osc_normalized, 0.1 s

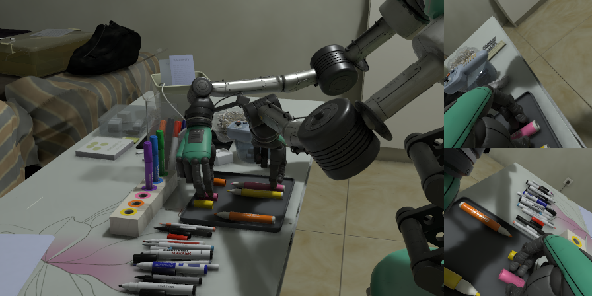R 608 -49 482, -14 0 -99, 7 100 0, 18, tips 15 31 124, 24 64 125, 6 64 125, -10 40 66, -22 39 60. L 464 -114 482, 0 1 -100, 10 99 0, 17, tips 15 -31 124, 24 -63 125, 6 -62 125, -10 -41 66, -22 -39 60. Base. Camera 415 1120 1016, 13 -93 -35, -99 -14 0

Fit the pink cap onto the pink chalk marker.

[0.003, 0.002, -0.019, 0.000, 0.000, 0.000, 0.71, 0.001, 0.046, -0.008, 0.000, -0.015, -0.008, 0.000, -0.014, -0.007, 0.000, -0.006, -0.008, -0.006, 0.000, -0.008, 0.005, -0.002, -0.022, 0.000, 0.000, 0.000, 0.69, -0.006, 0.011, 0.006, 0.006, 0.008, 0.000, 0.006, -0.007, 0.006, 0.000, 0.000, 0.000, 0.000, 0.000, 0.000, 0.000, 0.000, 0.000]
